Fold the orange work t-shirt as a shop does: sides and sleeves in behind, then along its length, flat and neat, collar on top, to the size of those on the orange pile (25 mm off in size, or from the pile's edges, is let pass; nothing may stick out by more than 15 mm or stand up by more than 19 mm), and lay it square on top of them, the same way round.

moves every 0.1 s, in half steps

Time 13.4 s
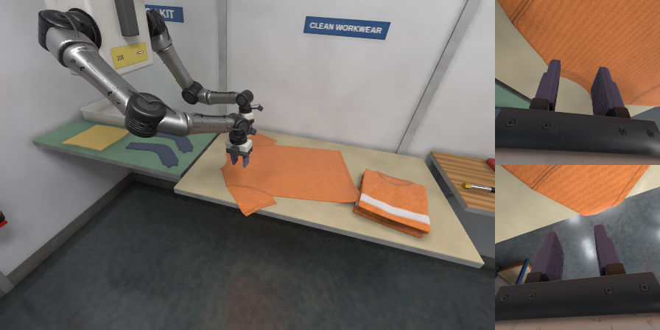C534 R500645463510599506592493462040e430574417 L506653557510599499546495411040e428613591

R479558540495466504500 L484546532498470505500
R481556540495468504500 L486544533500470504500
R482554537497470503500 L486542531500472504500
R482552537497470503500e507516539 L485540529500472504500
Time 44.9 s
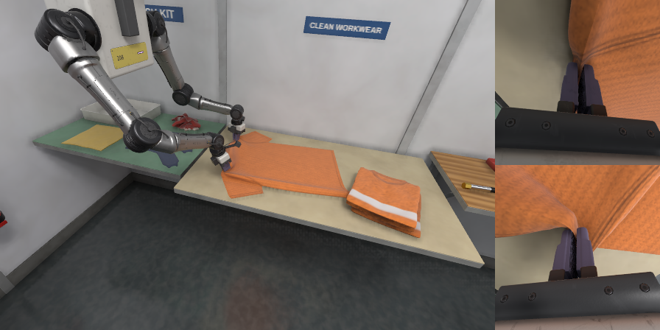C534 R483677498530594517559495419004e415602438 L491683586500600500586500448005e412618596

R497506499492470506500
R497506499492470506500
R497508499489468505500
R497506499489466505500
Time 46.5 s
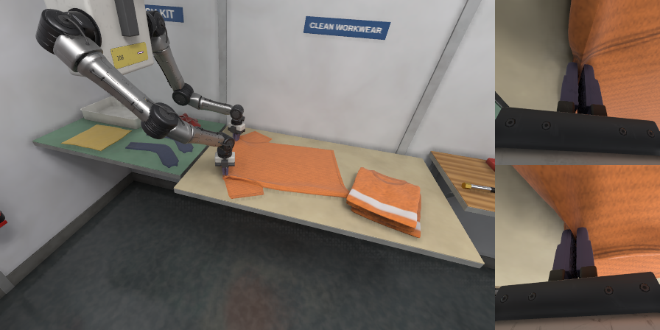C534 R482683497502600504600497506004e427594451 L491683587500600500586500448005e412618596

R498504496493478503500
R499504498495480503500
R498504501496484502500
R493502503496490502500e506494504 L495502503
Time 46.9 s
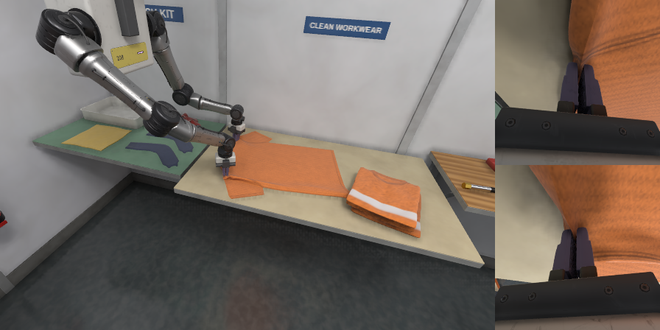C534 R481684497500600500598500519004e428593454 L491683586500600500586500448005e412618596

R487502506 L492504506
R482502508 L488506508
R476502509 L486506508
R475502512 L484508508
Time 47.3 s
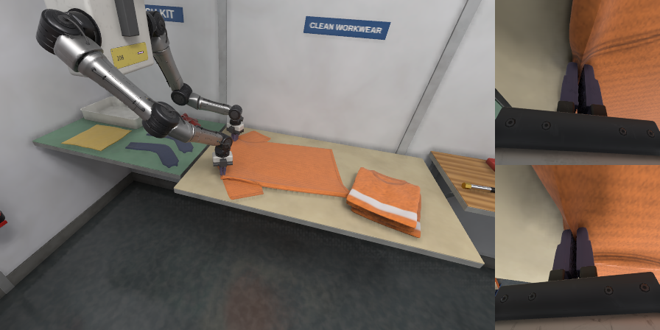C534 R477684499500600500598500520004e428593452 L488685588500600500586500448005e410618597

R475502512 L484508508500502500500
R473502513 L484508509
R475502512 L486506508
R480502509 L487506506
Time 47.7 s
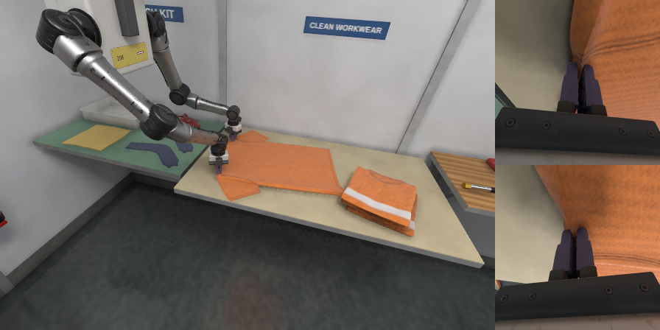C534 R472684501500600500598500520004e426595450 L486686589500600500585500448005e407618598

R484502508 L491504504
R489500505 L495502503
hold
R500500500
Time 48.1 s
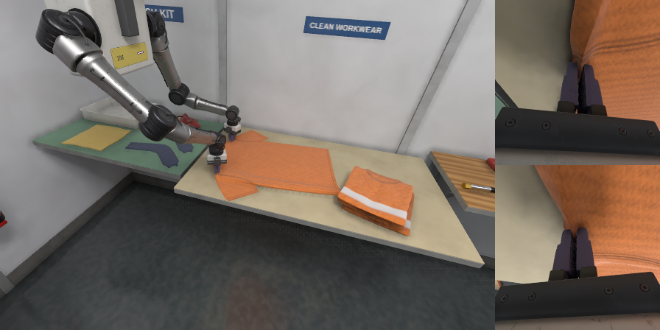C534 R470685502500600500598500520004e426595449 L484686590500600500585500448005e406618598

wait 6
L500500500500500500540
L500500500500500500540
L498500501500500500540
L498500501500500500540
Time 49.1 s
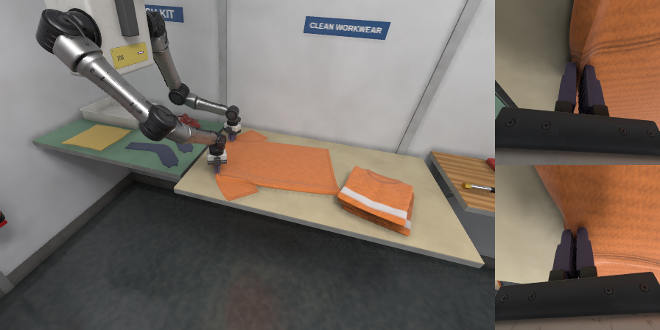C534 R470685502500600500598500520004e426595449 L484686590500600500585500448012e406618598

L500500500500500500540
L500500500500500500540
L500500500500500500540
L498502501500500500540
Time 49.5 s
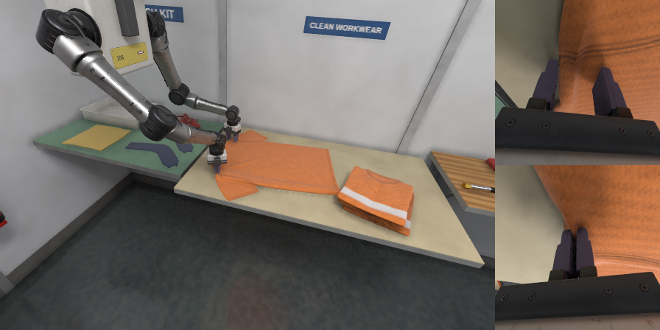C534 R470685502500600500598500520004e426595449 L484686590500600500585500448048e406618598

L500502500500500500540
L500500500500500500540
L500500500500500500532
hold
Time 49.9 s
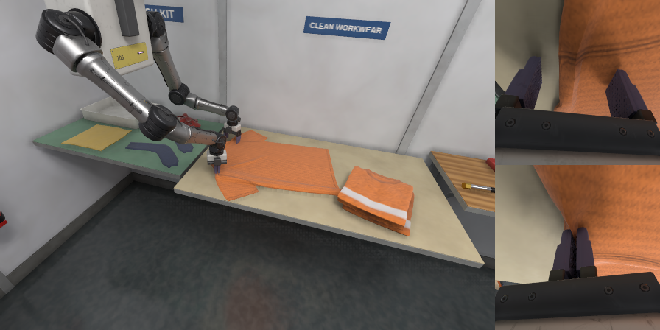C534 R470685502500600500598500520004e426595449 L484687590500600500585500448080e406618598

hold
hold
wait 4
L499494498
L499478498
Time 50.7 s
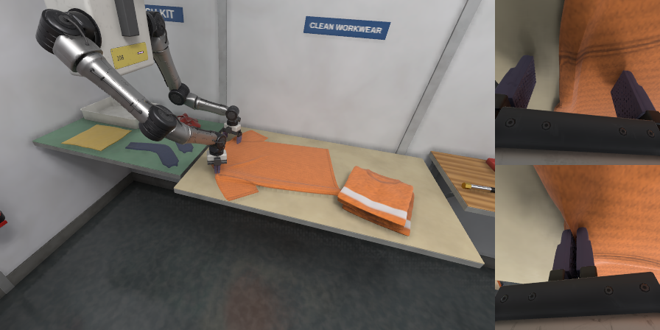C534 R470685502500600500598500520004e426595449 L484686590500600500585500448094e406618598

L498460501
L501450502
L500446500
L503440497499500498500
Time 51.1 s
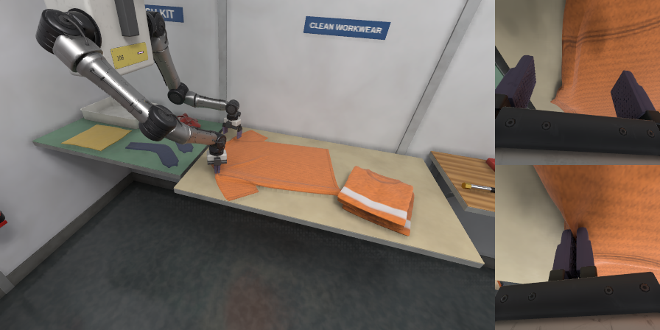C534 R470685502500600500598500520004e426595449 L484676590500600500585500448094e404618601

L510438493498500496500
L524440485497498493500
L539440475495496489500
L549440467492496488500
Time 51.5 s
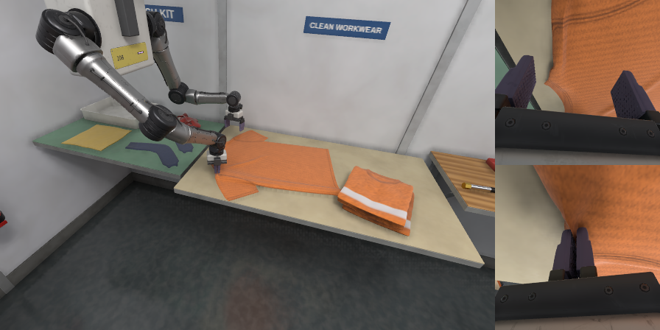C534 R470685502500600500598500520004e426595449 L489662587506600498586494449094e406618600

L550438466492496486500e534496489
L552434465491496484500
L552430465491494484500
L555430462491494484500
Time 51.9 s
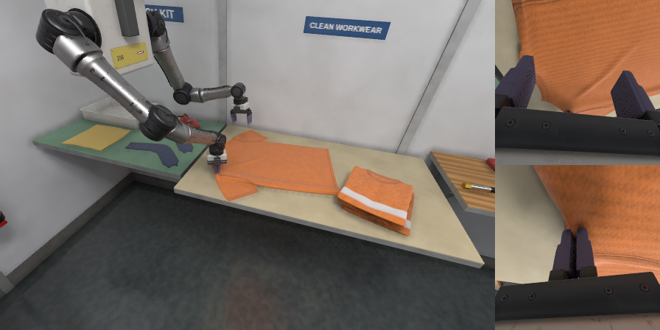C534 R470685503500600500598500520004e426595449 L499650580515599492586483452094e414617597

L557428461492496484500
L559424462492496482500
L559422462490494483500
L559422460490494483500
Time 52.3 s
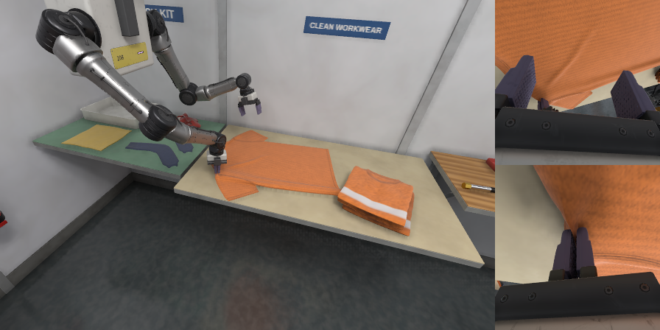C534 R470685502500600500598500520004e426595449 L514631571530594486585467458094e424615591

L560424459490496483500
L563426456491496480500
L567430454489498476500
L568434451488500475500
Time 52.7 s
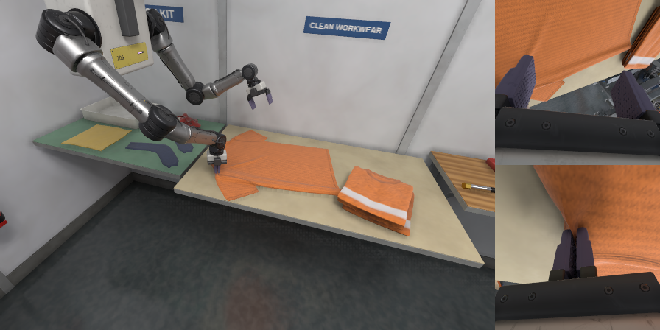C534 R470685502500600500598500520004e426595449 L528615561544587480580452464094e435611583

L568436451489500476500
L567436449489500476500
L566436452489500476500
L562438454489500476500e540470473
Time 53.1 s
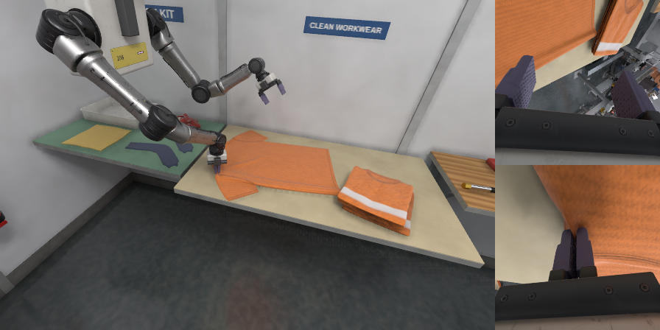C534 R470685502500600500598500520004e426595449 L543601551559576473569436468094e445605575

L561440455490500478500e537470476
L560442457490500478500
L558444458490500478500
L552448461491500480500
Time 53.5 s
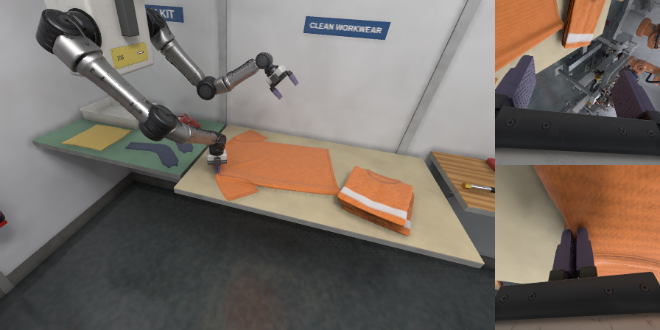C534 R470685502500600500598500520004e426595449 L556588541570564468558423473094e454598569

L550452464492500482500
L546454466492500484500
L544456467492500484500
L541460470492500484500
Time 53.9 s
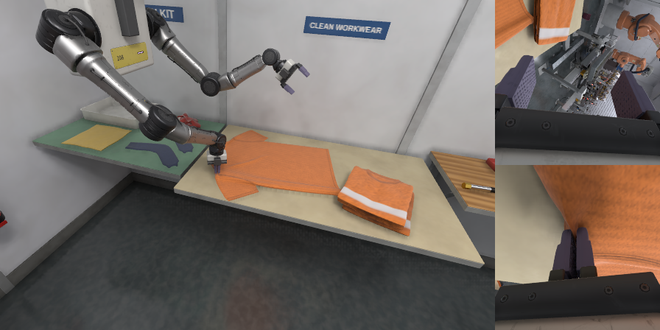C534 R470685502500600500598500520004e426595449 L567577533578552464547415478094e460591564

L536464473493500485500
L533466476494500487500
L528472480495500489500
L515484489
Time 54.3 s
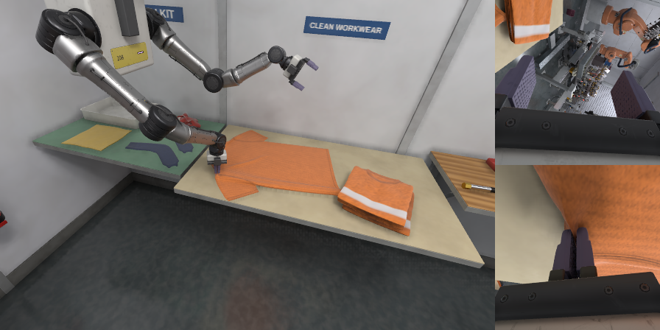C534 R470685502500600500598500520004e426595449 L574570528582543462539410482094e464585560

hold
hold
hold
hold
L499500503
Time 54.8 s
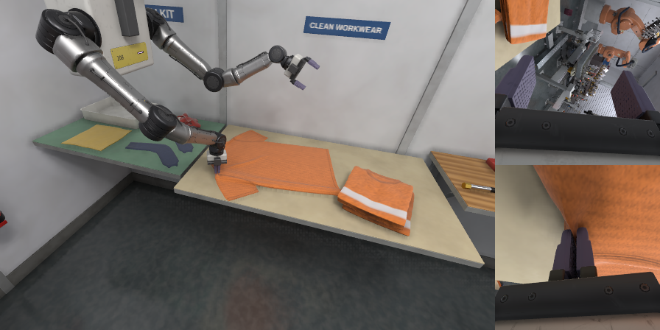C534 R470685502500600500598500520004e426595449 L575569527582542462538409482094e464585560

R499500503 L498500505500498500500 B500501498
R500500504500498500500 L498500510 B500502496
R498500505 L498500514500498500500 B500503494
R499500507500496500500 L498500521500496500500 B500503492
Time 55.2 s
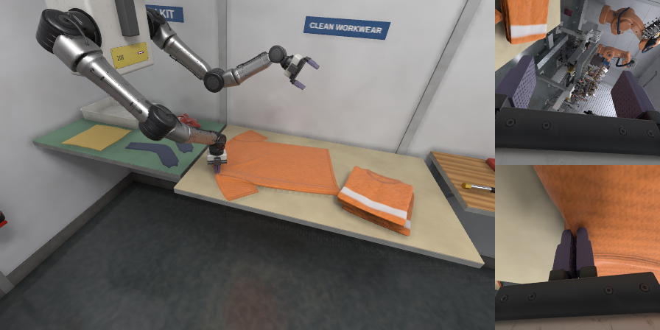C534 R470685503500600500598500520004e425595450 L575569528582542462538409482094e464586560

R500500509 L497500523500496500500 B500503490
R500500509500496500500 L496500526500496500500 B500504488
R501500511500494500500 L496500530500494500500 B500505487
R501500513501492502500 L496500535500494500500 B500505485
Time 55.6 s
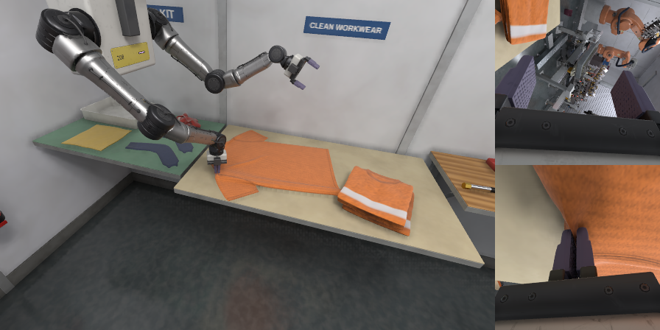C534 R470685503500600500598500520004e423595452 L575569528583542462538409483094e465587560

R500500513501492502500 L494502540500494500500 B500506483
R500500513500494500500 L494500540500492500500 B500506482
R501500517500492500500 L494500545500492500500 B500507481
R501500517500492500500 L495500546500492500500 B499507480
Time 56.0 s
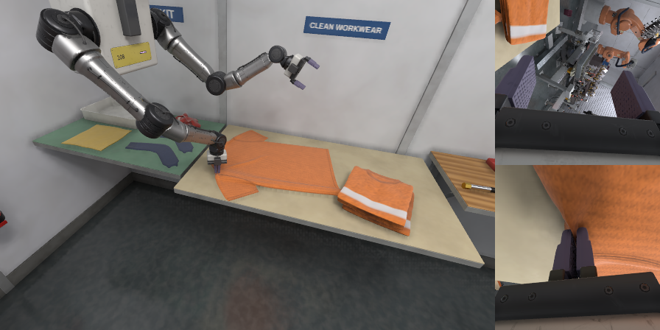C534 R470685503500600500598500520004e421595454 L575569528583542462538409483094e467590561

R501500517500492500500 L494502549500490500500 B499507479
R499502518500490500500 L493502552500490500500e495512527 B500508478
R505500515500490500500 L496500553500490500500 B499508477
R505498520500490500500 L496498554500490500500 B498508476
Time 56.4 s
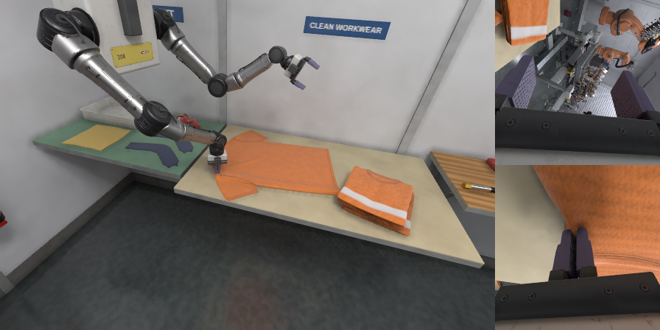C534 R471685503500600500598500520004e418595457 L575569529583542463538409483094e469593563

R500500520500490500500 L493502552500492500500 B499508476
R504502518500490500500 L496500553500492500500 B499508476
R507500519500490500500 L496498554500490500500 B499508476
R501500522500490500500 L494502553500490500500 B498508477
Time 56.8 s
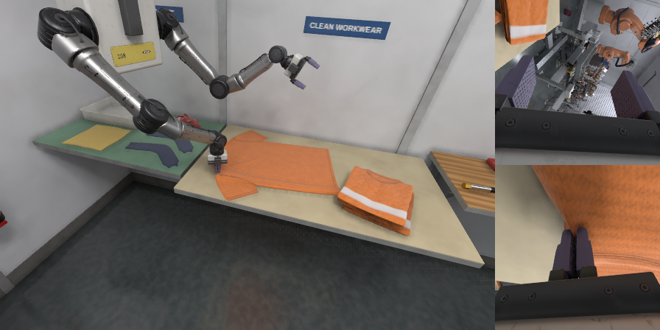C534 R471685503500600500598500520004e415595462 L575569529583542462538409483094e471595563

R503500516500490500500 L496502553500490500500 B498507477
R502500519500492500500 L495500551500490500500 B499507477
R508500516500492500500 L498498547500490500500 B498507478
R505500515500492500500 L497500546500492500500 B497507479
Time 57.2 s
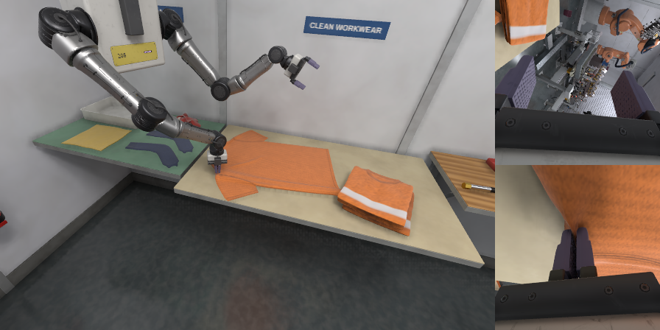C534 R471685503500600500598500520004e412594466 L575569528583542463538409483094e472597564

R501502517500492500500 L497502546500492500500 B498507481
R505500515500492500500 L499500542500492500500 B499506482
R506498513500492500500 L500498539500494500500 B498505483
R503500512500494500500 L499502536500494500500e499506522 B498505484
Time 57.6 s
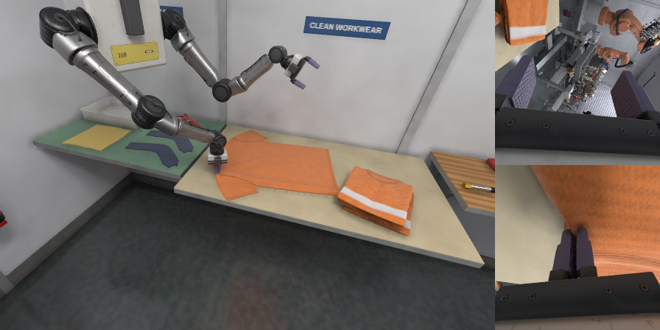C534 R471684503500600500598500520004e410594470 L575569529583542463538409483094e474599565

R501502513500494500500 L497504532500494500500e498506521 B499504485
R507500510500494500500 L500498529500494500500 B499504487
R503498505 L499498522 B498503489
R502500508500496500500 L499502518500496500500 B498502491
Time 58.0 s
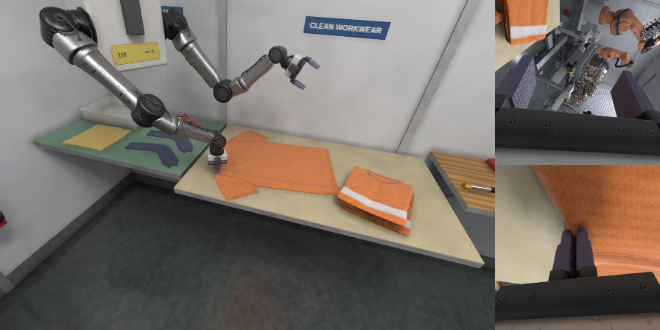C534 R470685503500600500598500520004e409594472 L575569529583542462538409483094e475600566

R499500507 L499502516 B500502494
R503500501 L500498509 B500502496
L501498506 B499501497
hold
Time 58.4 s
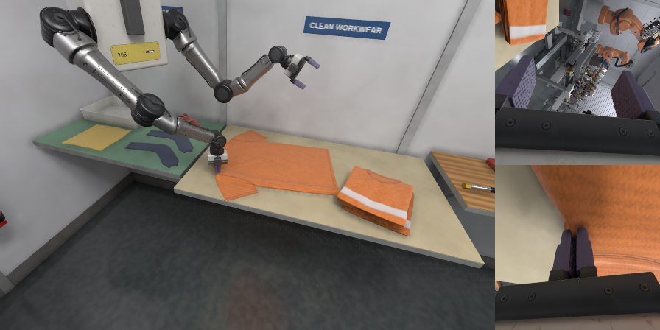C534 R471685503500600500598500520004e408594474 L575569529583542462538409483094e475601566

R498500501
hold
hold
hold
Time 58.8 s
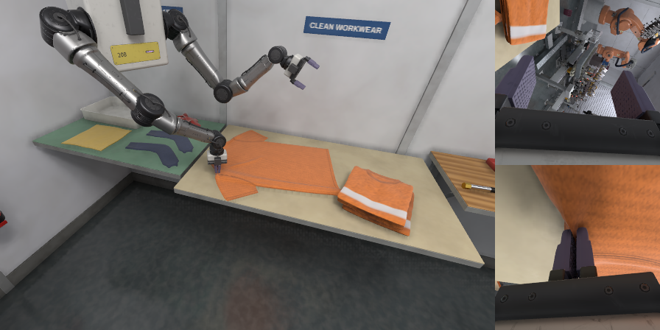C534 R470685503500600500598500520004e408594474 L575569529583542462538409483094e475601566

R498500501500498500500
R500500500
hold
hold
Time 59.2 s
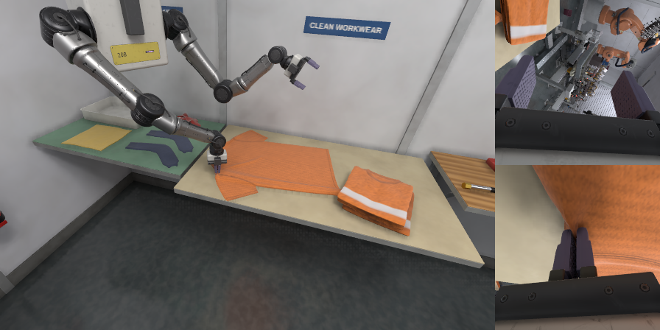C534 R470685503500600500598500520004e408594474 L575569529583542462538409483094e475601566

hold
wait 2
L517500514499496498500
L536498530499490498500
L549496544501486497500
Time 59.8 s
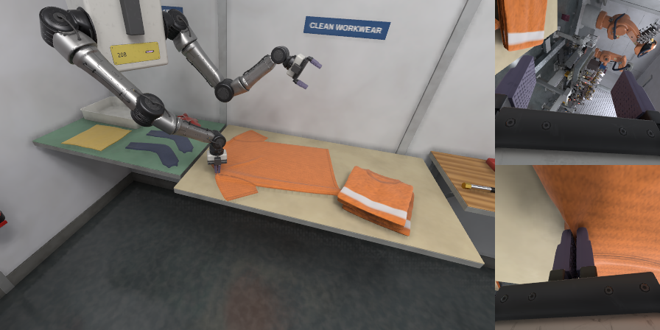C534 R470685503500600500598500520004e408594474 L580569533585541466538409485094e477599566

L556496549500484496500
L563498555497482495500
L568498561497480495500
L571496564499480494500
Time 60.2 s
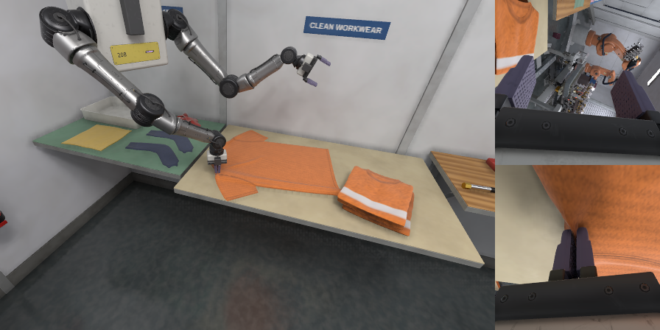C534 R470685503500600500598500520004e408594474 L594569545590537478536407491094e482594567

L572496566499478494500e534464513
L571496564500478496500
L570496562500480496500
L564496559499482494500
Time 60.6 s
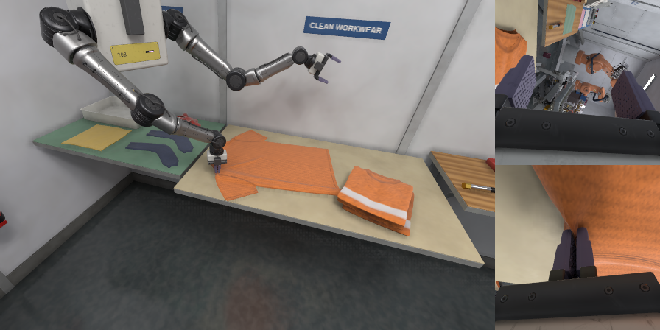C534 R470685503500600500598500520004e408594474 L610568559594534492533406496094e490585569

L556498551497484495500
L547498545498486496500
L538498535501488497500
L523498520
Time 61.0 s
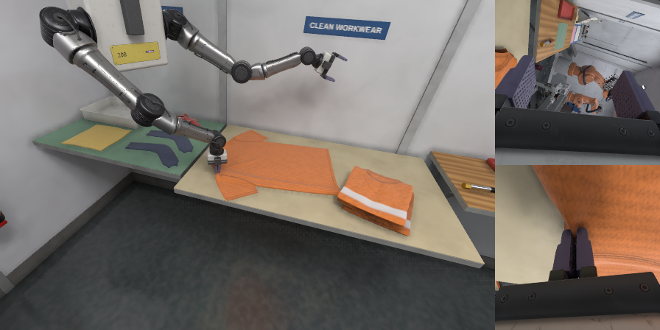C534 R471685503500600500598500520004e408594474 L619567568595531501531405500094e496576570

L507500506500496500500
hold
hold
hold
hold
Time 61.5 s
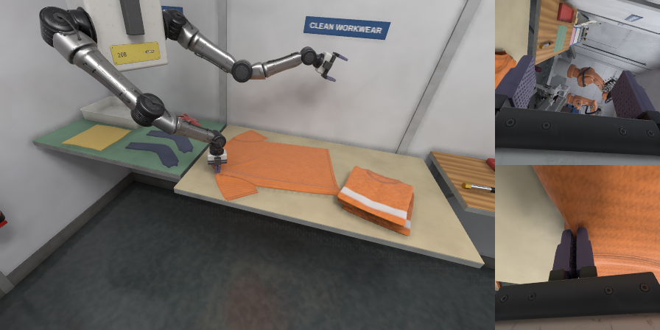C534 R470685503500600500598500520004e408594474 L620567568595531502531405500094e497575570

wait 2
L500504500
Re500504491 L500506500e501508506
L500510500e501510506
Re500510485 L498510501e501514502
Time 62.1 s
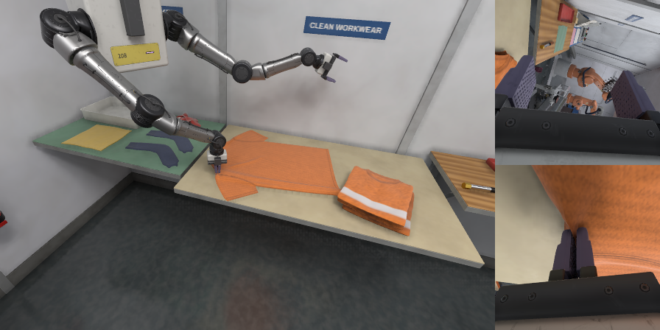C534 R470685503500600500598500520004e408595472 L620569568595531502531405500094e497576571

R500498500 L500512500e500514500
Re499512483 L500518500e500516500
Re501512482 L500518500e500518500
Re500514480 L500520500e500522500
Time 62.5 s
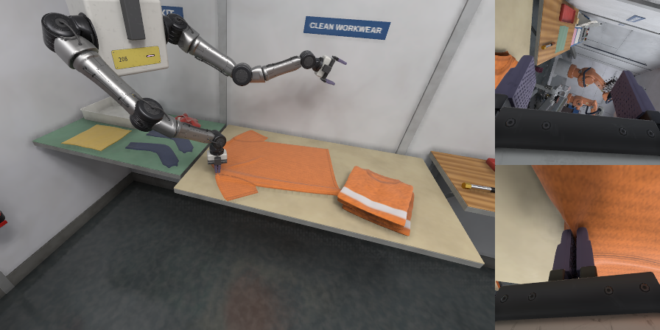C534 R471684503500600500598500520004e408597469 L620572568595531502531405500094e497580571

R499500498e501516478 L500524500e500524500
Re501516478 L500526500e500526500
Re502518479 L498528501e500528500
Re501520478 L500530500e500530500
